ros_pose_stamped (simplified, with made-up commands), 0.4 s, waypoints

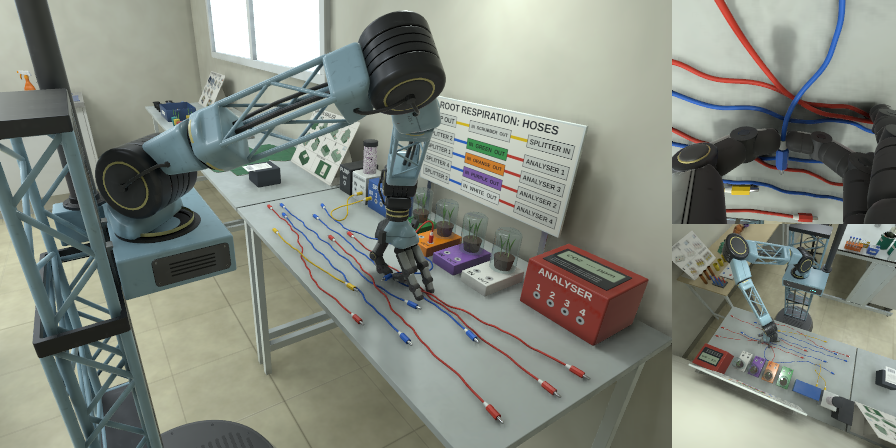R 621 -58 15, -7 -8 -99, 23 -97 6, 3, tips 0 -15 157, 30 103 173, 0 11 159, -30 110 169. Base. Camera -23 -839 659, 46 78 -43, 86 -51 0
pose: {position: {x: 0.6206, y: -0.0582, z: 0.0152}, orientation: {x: 0.992, y: 0.115, z: -0.038, w: 0.035}}
gripper: {position: 0.0029}
thumb: {thumb_x: 0.0000, thumb_y: -0.0154, thumb_z: 0.1571}
index: {index_x: 0.0303, index_y: 0.1027, index_z: 0.1729}
middle: {middle_x: 0.0000, middle_y: 0.0108, middle_z: 0.1593}
ring: {ring_x: -0.0303, ring_y: 0.1101, ring_z: 0.1689}
base: {forward: 0.0000, left: 0.0000, turn_left: 0.000}

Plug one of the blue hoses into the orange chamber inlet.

pose: {position: {x: 0.6207, y: -0.0590, z: 0.0139}, orientation: {x: 0.992, y: 0.114, z: -0.039, w: 0.032}}
gripper: {position: 0.0247}
thumb: {thumb_x: 0.0000, thumb_y: -0.0252, thumb_z: 0.1579}
index: {index_x: 0.0303, index_y: 0.1244, index_z: 0.1566}
middle: {middle_x: 0.0000, middle_y: 0.0226, middle_z: 0.1603}
ring: {ring_x: -0.0303, ring_y: 0.1191, ring_z: 0.1616}
